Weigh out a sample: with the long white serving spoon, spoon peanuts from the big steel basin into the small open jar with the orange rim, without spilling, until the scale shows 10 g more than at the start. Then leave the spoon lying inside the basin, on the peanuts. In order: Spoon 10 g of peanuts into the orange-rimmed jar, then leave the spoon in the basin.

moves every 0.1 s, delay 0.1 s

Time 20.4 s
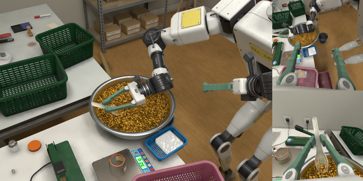C541 R467704459409521465460470587017e526687564 L577659439471566570596520521124e642646340

hold
hold
R500500500
hold
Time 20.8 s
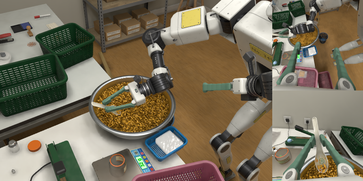C541 R467704459409521465460470587017e525687563 L577659439471566570596520521124e642646340

R499500500
R498501499500501498500
R496502498500503496500
R493504497499505493500
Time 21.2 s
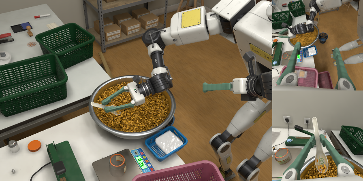C541 R467704459409522466460471587017e525687563 L577659439471566570596520521124e642646340

R489505497498507490500
R487506499497508487500e512525490
R487507500496510486500e515529485
R487507501495510487500
